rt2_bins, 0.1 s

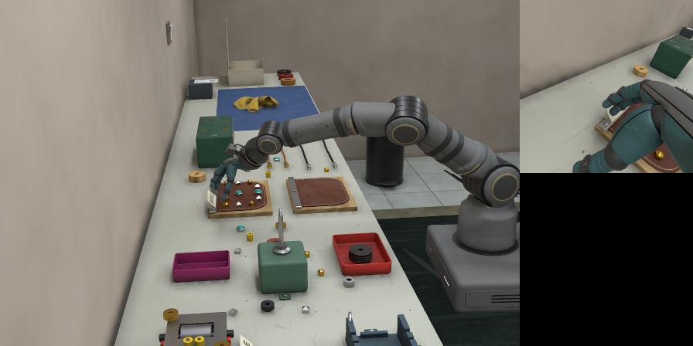R 699 -114 105, 47 18 -86, 37 -93 0, 71, tips 12 -3 104, 20 81 105, 5 81 105. Base. Camera 542 1316 691, 3 -93 -35, -100 -2 -4

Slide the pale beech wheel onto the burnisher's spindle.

0 128 128 128 128 128 128 33 128 128 128 128 128 128 128 128 128 131 115 128
